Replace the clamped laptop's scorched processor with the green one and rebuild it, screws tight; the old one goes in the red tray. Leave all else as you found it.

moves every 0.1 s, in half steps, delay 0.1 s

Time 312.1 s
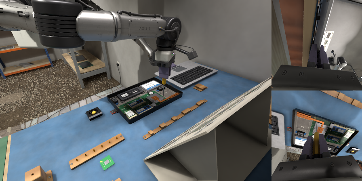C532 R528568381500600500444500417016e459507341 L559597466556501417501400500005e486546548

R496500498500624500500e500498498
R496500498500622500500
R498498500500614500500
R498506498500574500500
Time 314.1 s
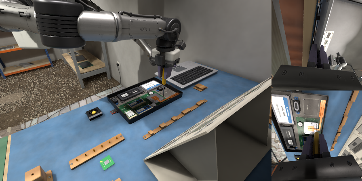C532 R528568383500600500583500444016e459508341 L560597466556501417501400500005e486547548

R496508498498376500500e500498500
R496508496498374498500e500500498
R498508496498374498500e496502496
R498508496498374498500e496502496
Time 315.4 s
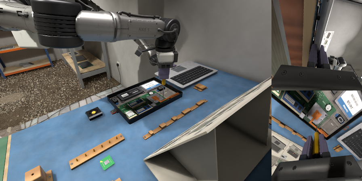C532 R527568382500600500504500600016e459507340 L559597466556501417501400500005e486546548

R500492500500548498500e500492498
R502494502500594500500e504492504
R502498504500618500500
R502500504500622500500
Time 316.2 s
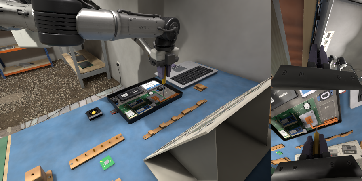C532 R528567383500600500596500529016e459507341 L559597466556501417501400500005e486546548

R502500500500622500500
R502500498500622500500
R502500498502624500500e500500500
R502500498502624500500
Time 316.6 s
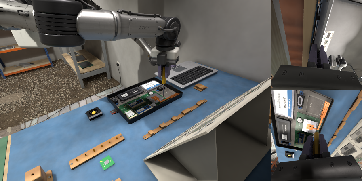C532 R528567383501600500583499444016e459507341 L559597466556501417501400500005e486546547

R502500496500622500500e500496500
R502502496500622502500
R502498498500624500500
R500500498502624500500e500498498
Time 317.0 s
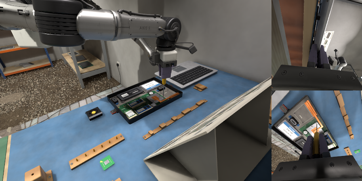C532 R529568382500600500508500400016e459507341 L559597466556500417500400500005e486546547

R498500496502622500500
R498500496500622500500
R498498498500622500500e496498496
R498500498500624500500
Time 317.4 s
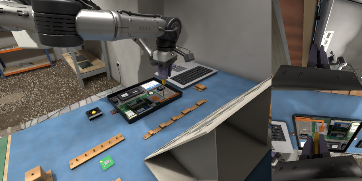C532 R528567381500600500427500432016e459507340 L559597466556501417501400500005e486547548

R498500498500624500500
R496502500500614500500e496500496
R496506500500572500500
R500510500500520500500
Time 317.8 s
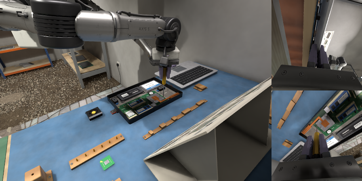C532 R528568381500600500401500512016e458507340 L559597466556501417501400500005e486546548

R502510500500456500500
R504508500500406498500
R502508502500382498500e500500500
R502508502500376498500e500498500
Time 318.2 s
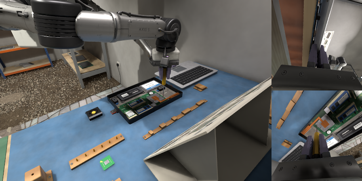C532 R528568381500600500400500491016e459508340 L559597466556501417501400500005e486546547

R502508504500374500500e500500502
R500508504500374500500e500502502
R500508504500374500500e500502502
R498508504500374500500e504504504
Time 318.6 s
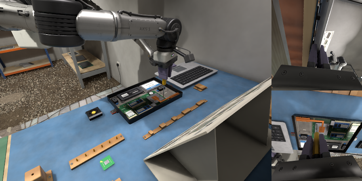C532 R528568381500600500444500417016e459507341 L560597466556501417501400500005e486546548

R498508504498374500500e504504504
R496508504498374500500e504504504
R496508502500374500500e500500500
R496508502500376500500
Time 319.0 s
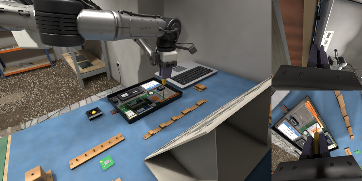C532 R529568382501600500530500405016e459507341 L560597466556501417501400500005e486546548

R496508500498376500500
R496508500498374500500
R496508500498374500500e502500502
R496508498498376500500e500496500
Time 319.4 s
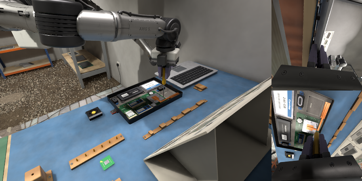C532 R528568383500600501597500475016e459507341 L560597466556501417501400500005e486546548

R496508498498376498500
R498508498498374498500
R498508496498374498500e498500498
R500508496498374498500e498498498
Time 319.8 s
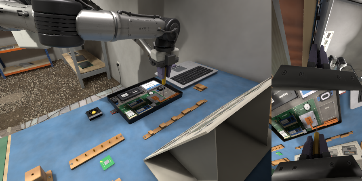C532 R527568383500600501587500550016e459507340 L559597466556501417501400500005e486546548

R500508496498374498500e498500498
R500506498498384498500e498502498
R500506498500426498500
R500506498500470498500
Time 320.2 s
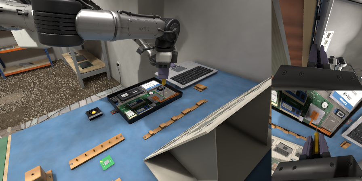C532 R527568382500600500517500599016e459507340 L559597466556501417501400500005e486546548

hold
hold
R500500500
R500494500498508500500
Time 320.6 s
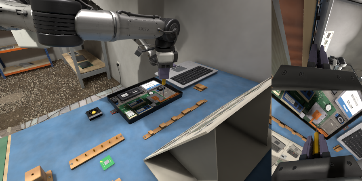C532 R527568382500600500504500600016e459507340 L559597466556501417501400500005e486546548

R500492502500550500500
R500494504500594500500e502496502
R500500502500618500500
R502500504500622500500e500498502
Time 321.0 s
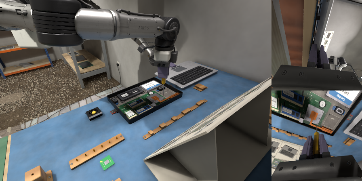C532 R527567382500600500548500588016e459506340 L559597466556501417501400500005e486546548

R502500502500622500500
R504498502500622500500e500498502
R504500502500624500500
R504500500500622500500e500498502
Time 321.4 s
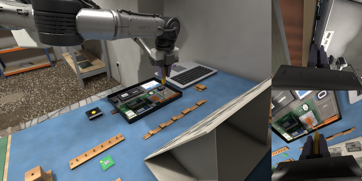C532 R528567383500600500598500518016e459506341 L559597466556501417501400500005e486546548

R504500500502622500500
R504500498502624500500e500498500
R502502498500624500500
R502500498500622500500
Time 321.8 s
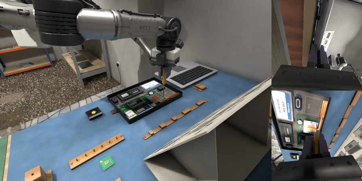C532 R528568382500600500568500426016e459506341 L559597466556500417500400500005e486546548

R500498498500622500500e498498498
R500500496500624500500
R500500496500622500500e498496498
R500500496502622500500
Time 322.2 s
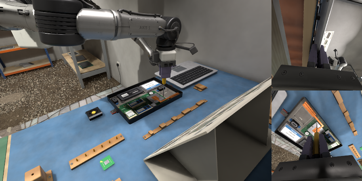C532 R528567382500600500496500400016e459506341 L559597466556501417501400500005e486546548

R500498498502622500500
R498500498500624500500e502498500
R498500498500624500500
R498500498500622500500
